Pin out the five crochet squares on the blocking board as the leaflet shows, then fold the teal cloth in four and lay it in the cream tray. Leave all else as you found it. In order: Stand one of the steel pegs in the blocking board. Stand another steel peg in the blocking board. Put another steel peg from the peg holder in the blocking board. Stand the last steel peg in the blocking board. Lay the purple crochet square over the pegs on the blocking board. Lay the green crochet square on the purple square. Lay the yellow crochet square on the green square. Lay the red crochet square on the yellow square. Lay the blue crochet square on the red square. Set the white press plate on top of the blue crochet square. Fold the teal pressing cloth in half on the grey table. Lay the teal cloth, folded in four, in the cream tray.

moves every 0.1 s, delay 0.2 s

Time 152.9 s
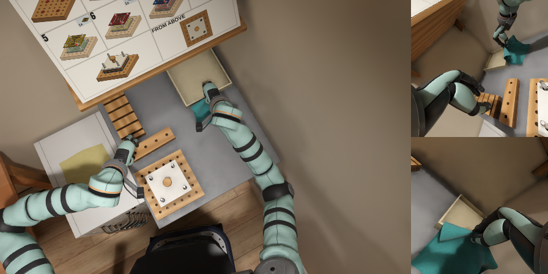C578 R511763344494598518471481594000t512530605i518541605m504541606e563758264 L458744294503598518484518403024t513479604i518442605m503442605e384724241

R490508525507495503500
R490509525507496503500
R491508524508496503500
R492508523507496503500
R491508522506497503500
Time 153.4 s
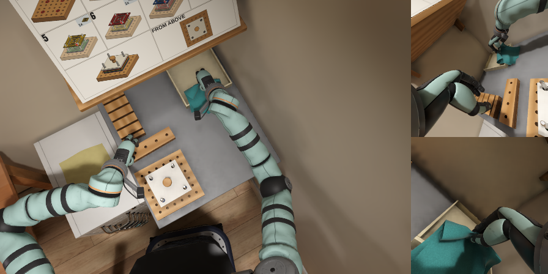C578 R506768357489595528464470588000t512530605i518541605m504541606e561754268 L458744294503598518484518403024t513479604i518442605m503442605e384724241

R492508520505497502500
R492508518504497501500
R493507517504498502500
R493507516503498502500
R493507515503498501500
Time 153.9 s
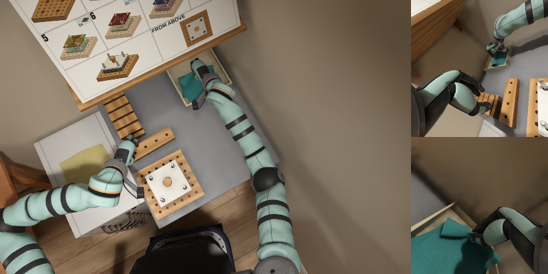C578 R500774371483591537459459582000t512530605i518541605m504541606e555749272 L458744294503598518484518403024t513479604i518442605m503442605e384724241

R494506514503499501500
R497503509
hold
hold
hold
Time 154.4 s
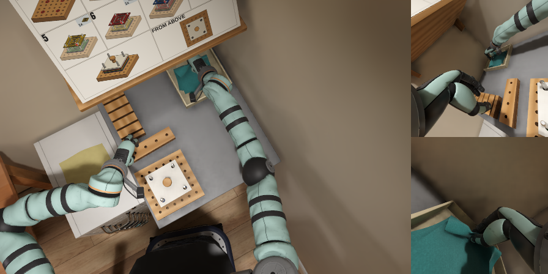C578 R496778379479589540458455579000t512530605i518541605m504541606e546741277 L458744294503598518485518403024t513479604i518442605m503442605e384724241

hold
R500498497
R500497496
hold
hold
hold
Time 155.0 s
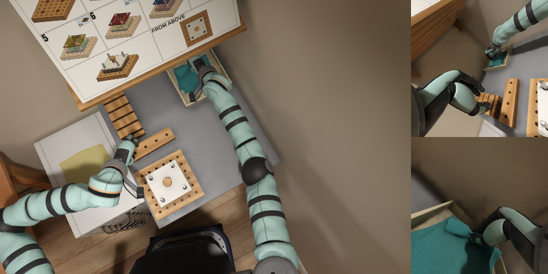C578 R496778379480589540458455579000t512530605i518541605m504541606e546741277 L457744294503598518484518403024t513479604i518442605m503442605e383724241

Rt504528487i498485492m500491494
Rt502513494i500500499m499502497
Rt501496499i500512501m499511500
Rt500489500i500516500m499513500
Rt500486500i499516499m499514499
Rt500491500i500509499m499509499
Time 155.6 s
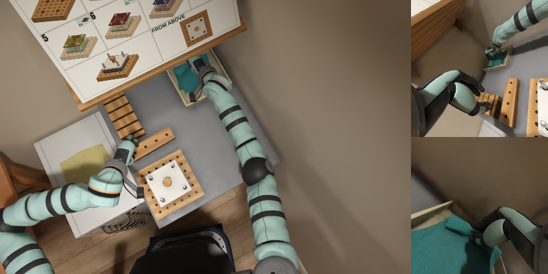C578 R496778379479589540458455579004t513531604i518548606m504548606e546741277 L458744294503598518484518403024t513479604i518442605m503442605e383724241

Rt500497500i500503500
hold
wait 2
R500492499t500497500i500503500m500503500
R499485500
R499479498i500502500
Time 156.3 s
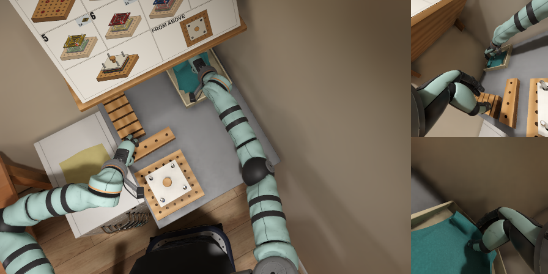C578 R496778379479589540458455579027t513520604i518559605m503559605e546741277 L458744294503598518484518403024t513479604i518442605m503442605e383724241

R501476495
R503474491499501500500
R504472484497502500500
R505478471494506499500
R507484459491510498500
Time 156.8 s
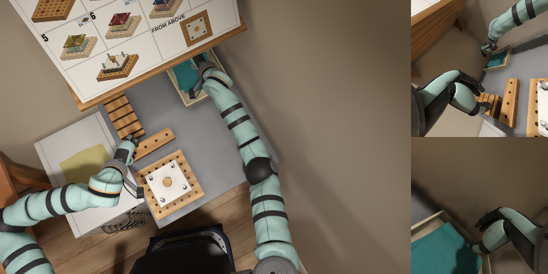C578 R496767378480589540459455579032t513517604i518562605m503562605e550741277 L458744294503598518484518403024t513479604i518442605m503442605e383724241

R508487454489513497500
R509489453488513497500
R509489453488513497500
R508489453488513497500
R508489453488513497500
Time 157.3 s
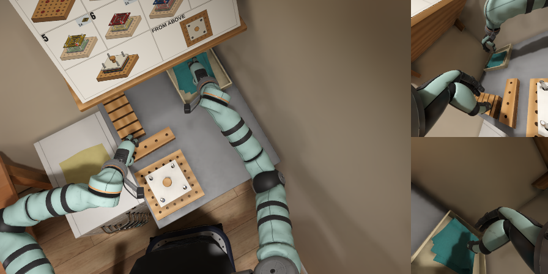C578 R501759357489595528473470592032t513517604i518562605m503562605e556752270 L458744293503598518484518403024t513479604i518442605m503442605e383724241

R508490454487512497500e479511490
R507492461489510497500
R506494471492508497500e481506494
R503496483495505498500e489501499
hold
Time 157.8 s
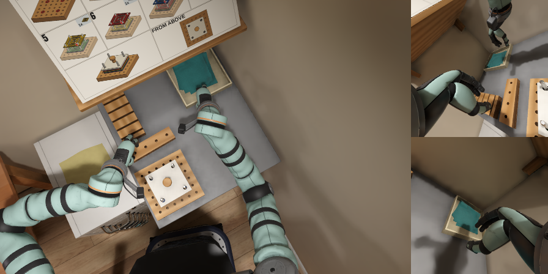C578 R506754333498599510494490599032t513517604i518562605m503562605e548760263 L458744293503598518484518403024t513479604i518442605m503442605e384724241

hold
hold
hold
hold
hold
R500499500
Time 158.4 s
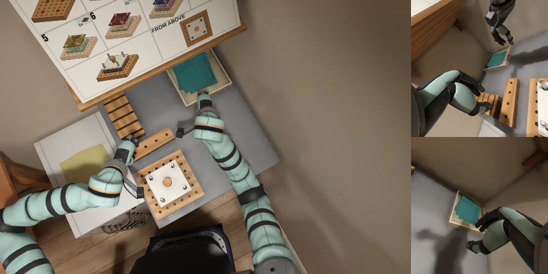C578 R507754328500600506499494600032t513517604i518562605m503562605e545761262 L458744294503598518484518403024t513479604i518442605m503442605e384724241

hold
hold
R500498499
hold
hold
hold
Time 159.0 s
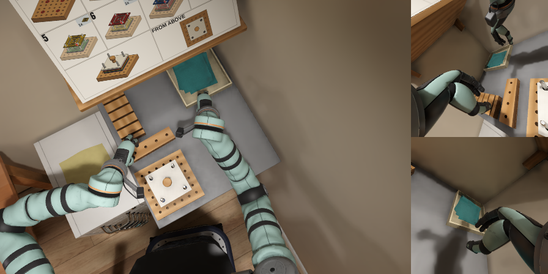C578 R507754329500600506499494600032t513517604i518562605m503562605e545761263 L458744294503598518484518403024t513479604i518442605m503442605e384724241

hold
hold
hold
hold
hold
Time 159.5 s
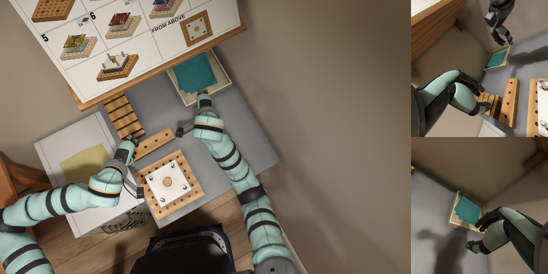C578 R507754329500600506499494600032t513517604i518562605m503562605e545760263 L458744294503598518484518403024t513479604i518442605m503442605e384724241

done
